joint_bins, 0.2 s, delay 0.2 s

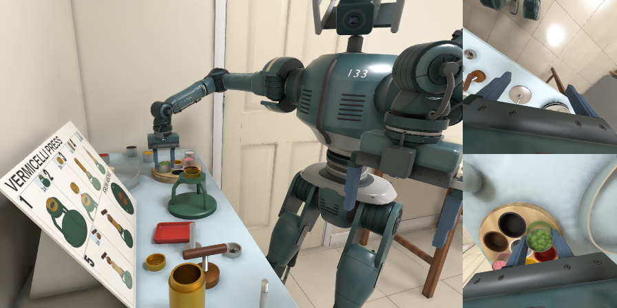R joints 82 94 -101 101 -93 71 -58, 331 -519 52, -1 0 -100, 92 -40 -1, 47. L joints -36 130 35 119 115 -69 48, 386 262 216, 0 0 -100, 0 100 0, 110. Torso joints 410. Base. Camera 798 358 417, -65 -70 -31, -74 67 4

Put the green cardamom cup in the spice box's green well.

128 128 128 128 128 127 128 87 128 128 128 128 128 128 128 255 128 128 128 128
